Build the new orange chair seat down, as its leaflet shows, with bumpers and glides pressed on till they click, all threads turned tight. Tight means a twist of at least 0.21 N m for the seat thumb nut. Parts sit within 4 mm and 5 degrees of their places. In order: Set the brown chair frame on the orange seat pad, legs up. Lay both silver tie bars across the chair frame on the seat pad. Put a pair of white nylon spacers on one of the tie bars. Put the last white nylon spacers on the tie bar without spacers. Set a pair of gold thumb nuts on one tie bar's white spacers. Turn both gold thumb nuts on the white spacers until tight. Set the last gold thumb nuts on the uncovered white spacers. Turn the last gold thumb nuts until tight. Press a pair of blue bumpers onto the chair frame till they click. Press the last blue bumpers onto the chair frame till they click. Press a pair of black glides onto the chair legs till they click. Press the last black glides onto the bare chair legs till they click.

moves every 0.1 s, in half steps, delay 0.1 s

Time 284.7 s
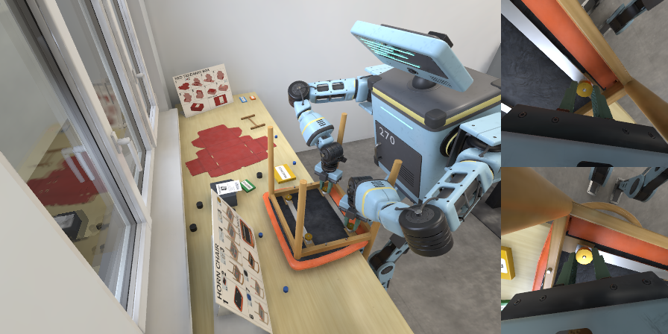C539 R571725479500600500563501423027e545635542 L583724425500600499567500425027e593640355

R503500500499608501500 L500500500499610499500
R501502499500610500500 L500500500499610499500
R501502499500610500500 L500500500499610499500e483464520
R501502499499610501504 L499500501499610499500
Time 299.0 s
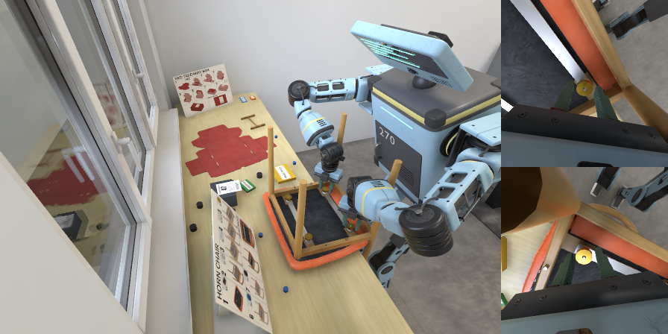C539 R571725479500600500580500440038e544633541 L583724425500600499583499444038e593641354

hold
hold
R500500500500506500483 L501500501500512500483
R500500500500516500500 L501500501500528500500
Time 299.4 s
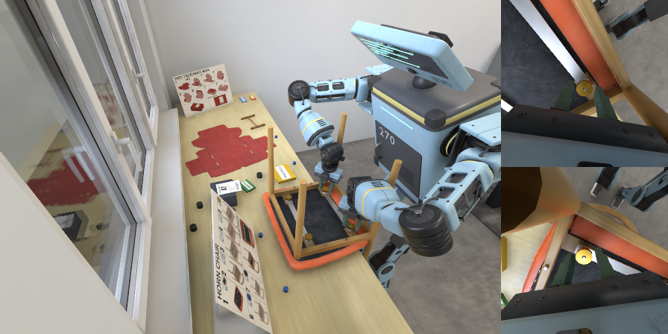C539 R571725479500600500580501440038e544633541 L583724425500600499582499443038e593641355

R500500500500528500500 L500500500500550500500
R501500499499536501500 L500500500500570500500
R501500499499544501500 L500500500500584500500
R501500499499548499492e501510507 L500500500500590500492
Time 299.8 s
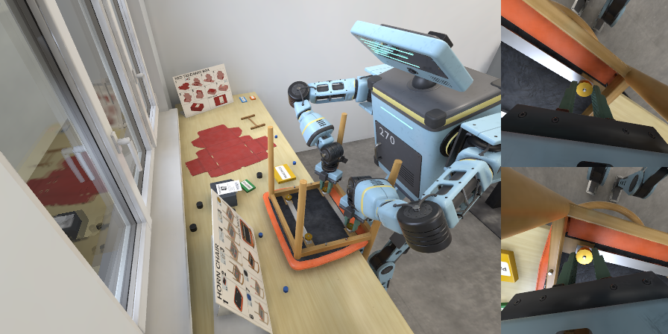C539 R571725479499600500564501423027e544634542 L583724425500600499551499414028e592638356

R501500499499550499500 L500500500500590500500e485468513
R501500499500548500500 L499500501501586499500
R501500499500540500500 L499498501501570499500
R501500499500530500500 L499498501500550500500
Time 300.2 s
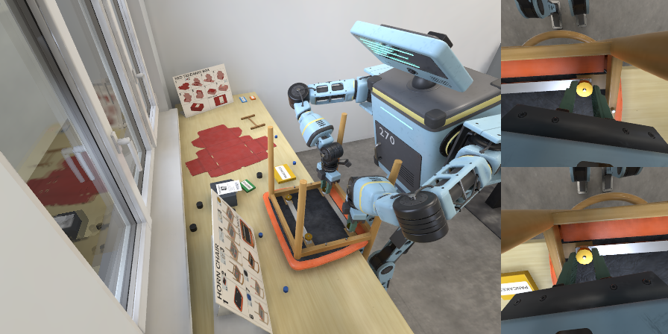C539 R571725479500600501535501406027e545637543 L583724425500600499488499401028e589632358

L499498501500528500500
R501500499500508500500
hold
hold
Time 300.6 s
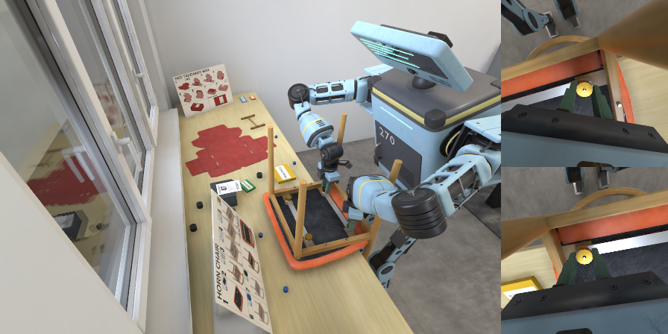C539 R571725479500600501526501403027e545638544 L583724425500600499471499404028e588631359

L499498501501510501500
L499498501501522501500
L499498501500538500500
L499498501500552500500
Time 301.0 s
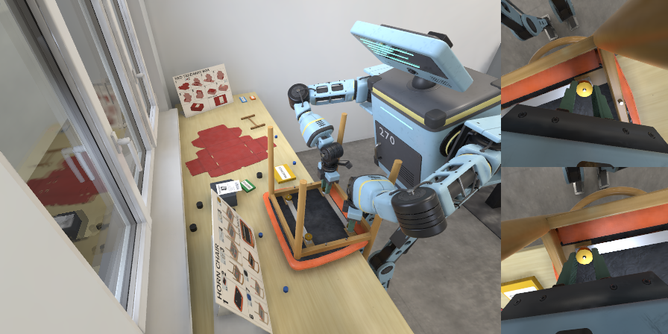C539 R571725479499600501525501403027e545638544 L583724425500600499460499408028e588630360

L499498501500550500500
L499498501501538499500
L499498501501522499500
hold
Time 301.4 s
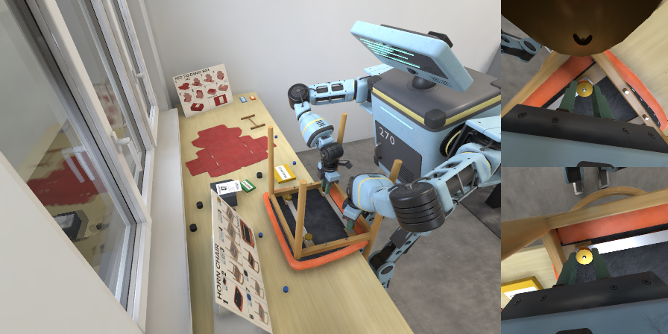C539 R571725479499600501525501403027e545638544 L583724425500600499433499426028e587627361

hold
R501500499499508499510 L499498501500486500510
R501500499499520499500 L499498501500470500500
R500500500500534500500 L500498500501446501500
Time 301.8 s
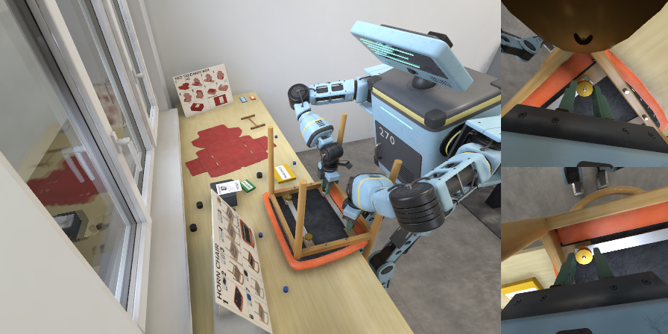C539 R571725479500600500521500402037e545638544 L583724425500600499438499422036e587627361

R499500501500546500500 L501502499501426501500
R500500500499554501500 L503502500500412500500e511522488
R501502501501558501500 L500500500500404500500
R500500500500560500500 L499500501500402500500
